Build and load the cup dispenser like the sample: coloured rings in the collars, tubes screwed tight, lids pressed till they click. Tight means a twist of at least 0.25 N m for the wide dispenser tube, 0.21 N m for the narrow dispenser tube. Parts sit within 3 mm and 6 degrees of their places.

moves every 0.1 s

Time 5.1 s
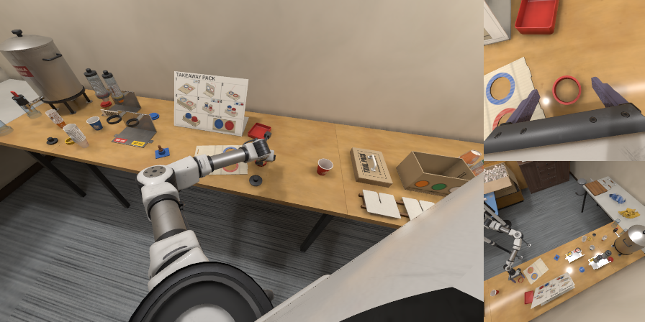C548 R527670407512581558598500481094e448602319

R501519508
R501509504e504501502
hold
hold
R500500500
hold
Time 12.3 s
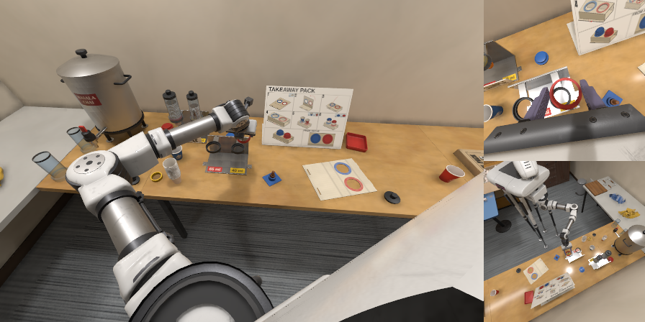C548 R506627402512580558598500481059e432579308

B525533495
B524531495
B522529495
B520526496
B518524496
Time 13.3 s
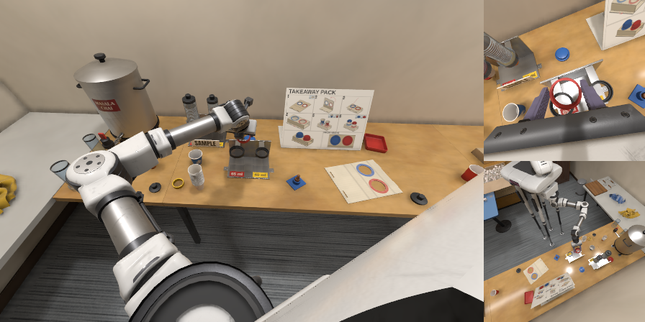C548 R506627402512580558598500481059e430579308

B507510499
B505507499
B503504499
hold
hold
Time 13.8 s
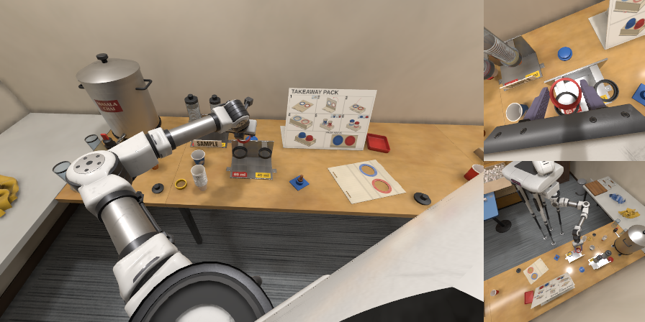C548 R506627402512580558598500481059e430579309

hold
hold
R497505495500498500500
R495510489500495500500
R492515483500492500500
R491517480500491500500
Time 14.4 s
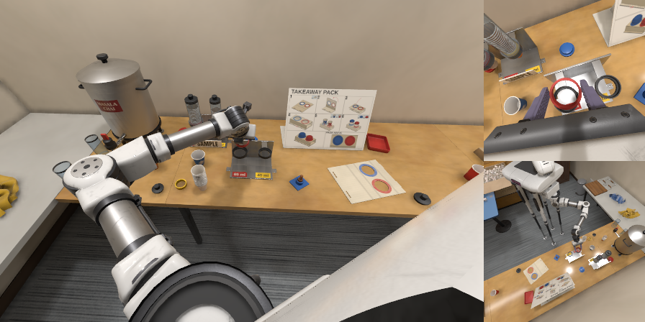C548 R504631398508580559599500487059e428581307

R492515483500493500500
R495511488499495500500
R497506494
hold
hold
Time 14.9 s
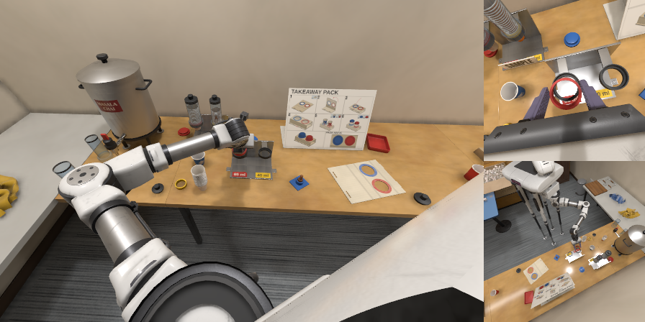C548 R501636393503581559600500495059e426584304

hold
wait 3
R500501500496500501500
R500501500491500501500
R500502500485500501500
R500502500483500501500
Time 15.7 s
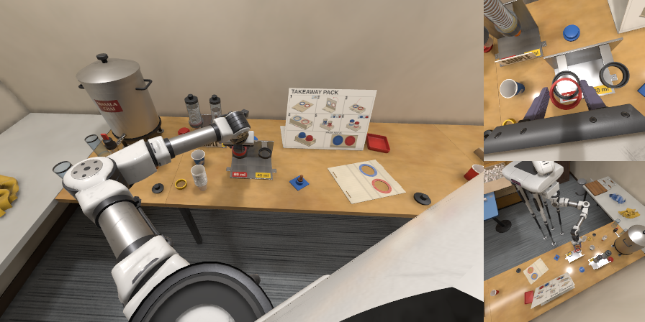C548 R501636393502587548600500495059e429581307

R500501500485499500500
R500500499490500500500
R501500499495500500500
hold
hold
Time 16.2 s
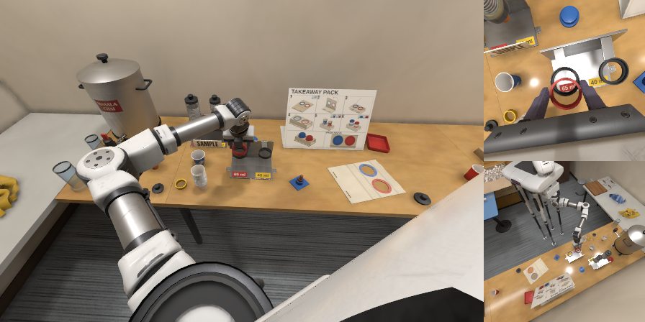C548 R501637392502594534600500496059e433579312

hold
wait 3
R500504506
R500508511
R501510512
R500509509
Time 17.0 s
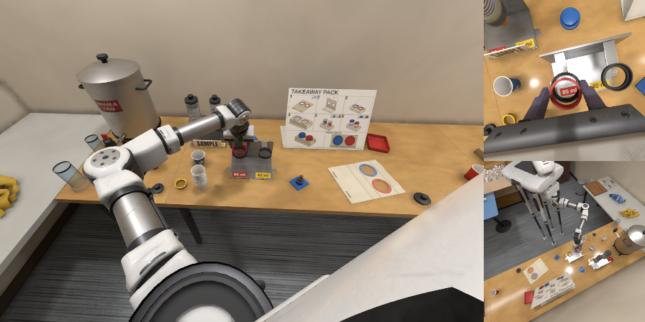C548 R501639396502594534600500496059e435581313

R500508505
R500508502
R500508500
R500508500
R500505500
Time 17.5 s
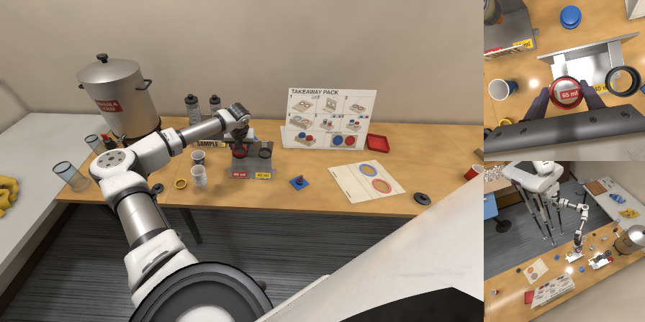C548 R501644397502594534600500496059e435583314

hold
hold
R500501500500500500515
hold
hold
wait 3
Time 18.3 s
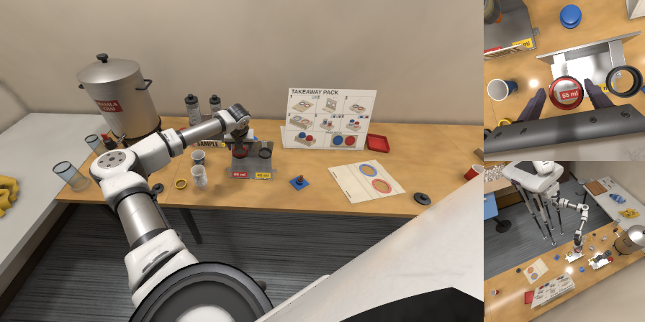C548 R501644397502594534600500496074e436583314

hold
hold
R499491499
R495483498500501500500
R483481493500503499500
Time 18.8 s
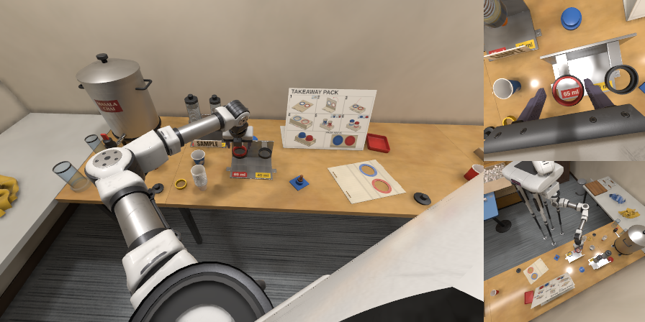C548 R500640397502594534600500494074e435581313

R471483488501504498500
R458484483502506498500
R451485479502508497500
R447488477503508497500
R446493476504508497500
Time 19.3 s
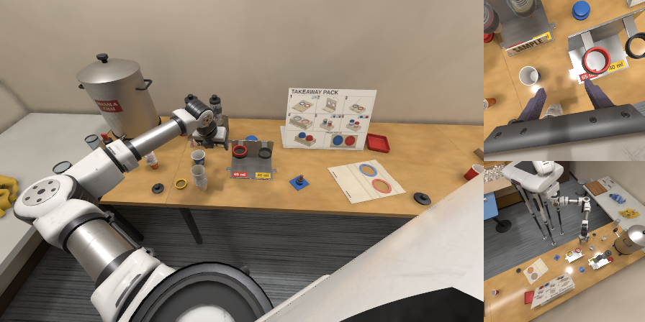C548 R475632386511592537598496482074e418580293

R446497475505508497500
R446499475506508498500
R446499476507508499500
R446499477508508499500
R447504477509508500500
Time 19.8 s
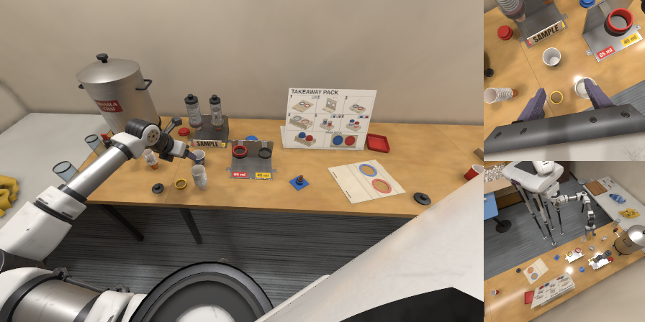C548 R445631373520586547594497467074e406586262

R451512479509507500500
R467531486506504500500
R485547494503502501500
R496550499e506529495
R499542500
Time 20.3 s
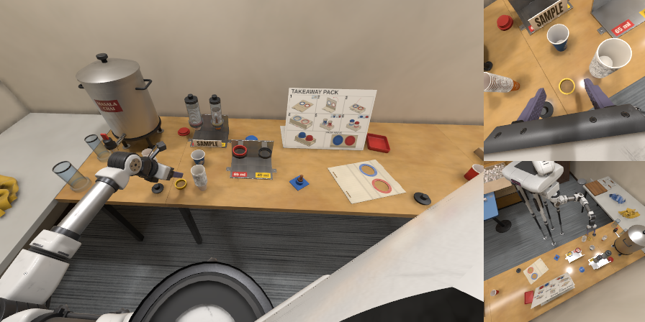C548 R433651368522582552592500461074e407600247

R500530499
R500519500
R500509500
R501503500
hold
hold
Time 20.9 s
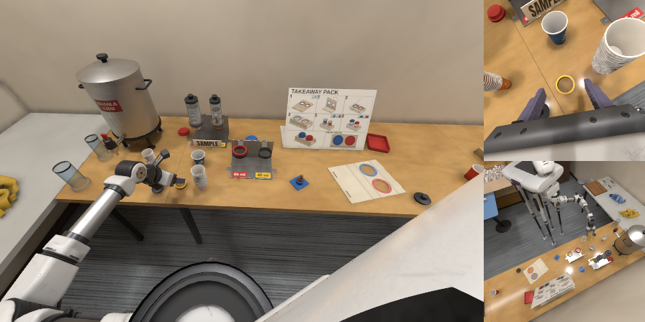C548 R433658368522582552592500461074e408605248

R500500500
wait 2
R500508503500500499495
R501518507
R502527511
R503531512
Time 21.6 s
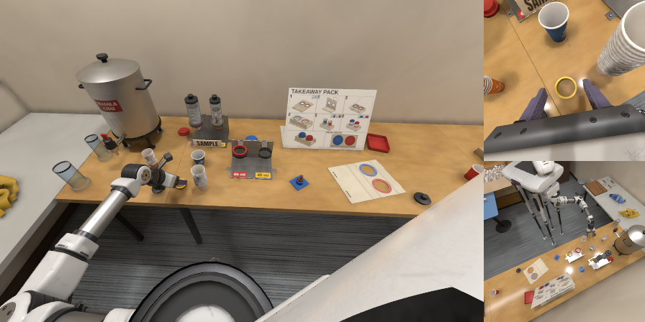C548 R434666372523582552592499461069e409608250

R503527510
R502518507
R501509503
hold
hold
R500500500
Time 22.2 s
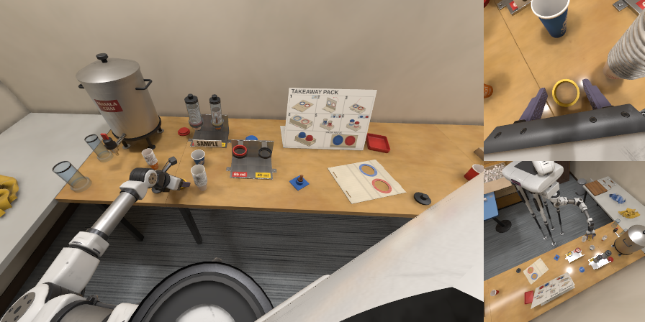C548 R435673374523582552592499461069e411612254

R500500500500500500477
hold
R500500500
hold
hold
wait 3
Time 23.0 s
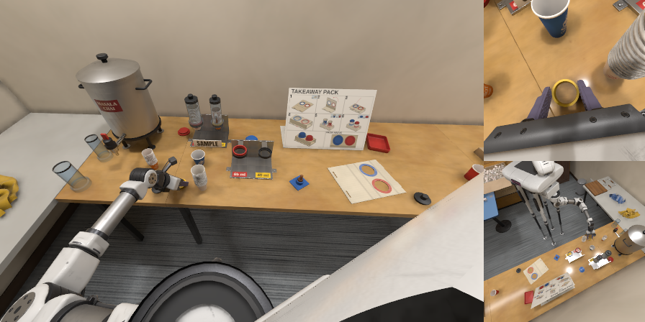C548 R435673374523582552592499461051e411613254

R500491500
R500481500
R500468500
R500457500
R500447500
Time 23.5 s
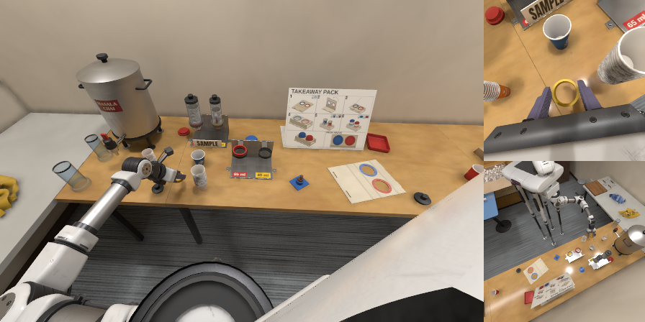C548 R435657374522582552592500461051e409606253

R500441500
R504438501
R512441502499499500500
R531457506498498501500e498476517
R549475509498498501500
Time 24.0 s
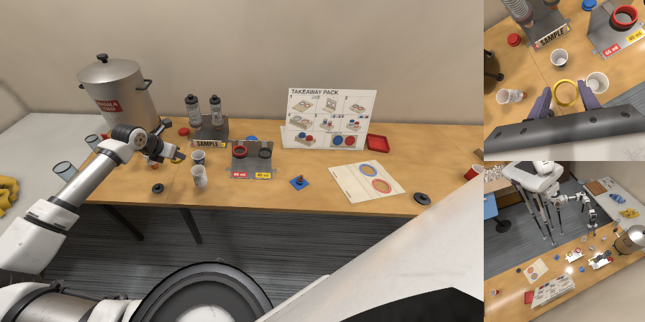C548 R444630376521583551593500463051e406590257

R559490511498497501500
R561497511498497500500
R562499511498497500500
R562500511499497501500
R561500512500497501500
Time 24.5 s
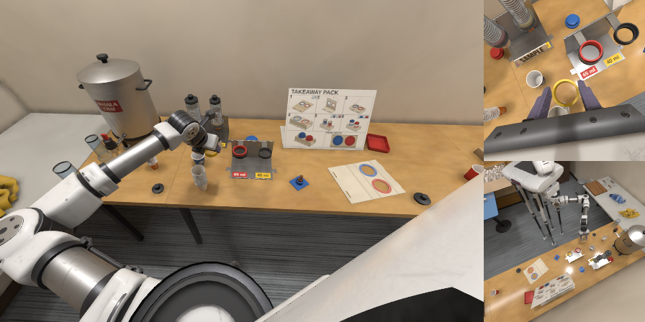C548 R477628381516585550595500468051e410584278

R561501512500497500500
R561503512501497500500
R561505512502496500500
R561508512502497500500
R559511511502497499500
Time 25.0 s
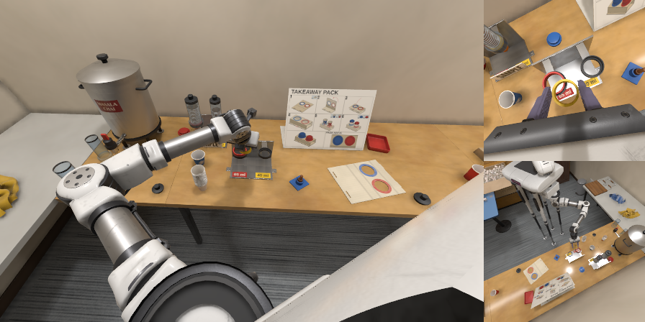C548 R511631388513584553597501474051e425584304

R551511509502498499500
R541510507502498499500
R530507505
R519505504501499500500
R509502502
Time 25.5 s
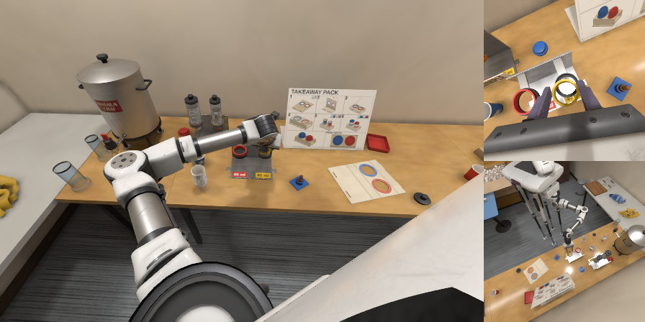C548 R528635391513583555597500477051e439587317

hold
R500500500
hold
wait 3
R501505505
R502510510
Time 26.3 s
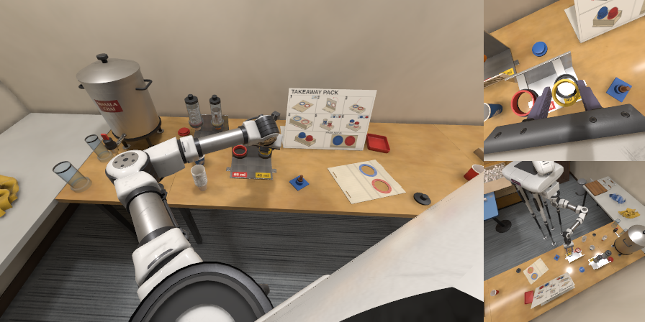C548 R528636392513583555597500477051e440587317

R502512510
R502511508
R501510505
R500509502
R500508500
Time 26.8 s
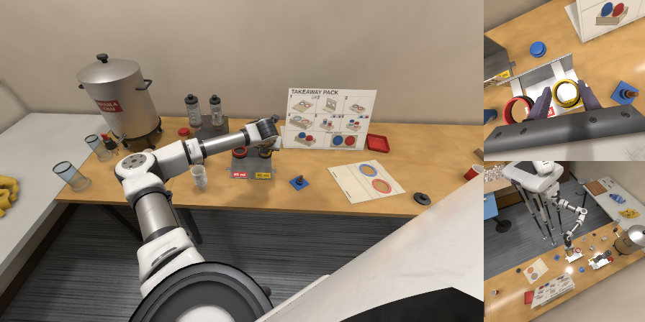C548 R529642395513583555597500477051e442590318

R500508500
R500505500
hold
R500502500500500500500
hold
R500500500
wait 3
R500500500500500500515
hold
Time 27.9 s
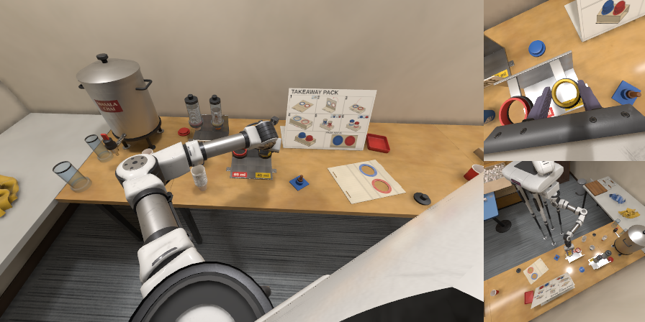C548 R529643395513582555597500477051e442591318

hold
hold
hold
hold
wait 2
R499492500500500500512
